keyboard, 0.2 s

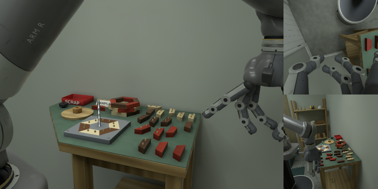R 291 201 478, 0 100 0, -78 0 62, 32, tips 0 -33 176, 30 126 155, 0 22 178, -30 -16 165. Camera 336, 0 25 97, 100 -1 0

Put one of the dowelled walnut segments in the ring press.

> f17 ring 0 -2 -2
